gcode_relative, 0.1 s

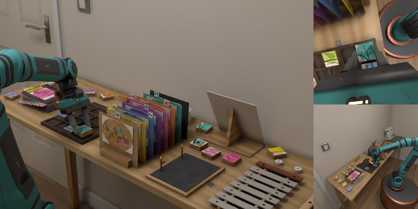R 379 23 46, -7 -37 -93, -98 19 0, 49. Camera -798 -1003 817, 79 47 -40, 51 -86 0

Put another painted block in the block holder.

G91 G1 X-0.3 Y0.2 Z-3.0 A0.0 B0.0 C0.0 S39.4
